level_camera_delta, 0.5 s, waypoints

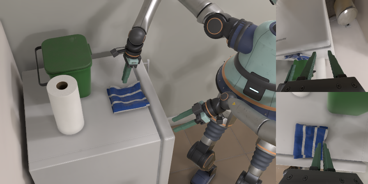R -49 1037 1023, -23 97 -8, -28 1 96, 6. L 162 1067 802, -79 62 -2, 3 0 -100, 40. Camera 1113, 1 74 67, 100 -1 0

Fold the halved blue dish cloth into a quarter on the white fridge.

R440531488495500514502 L500500500501500499500
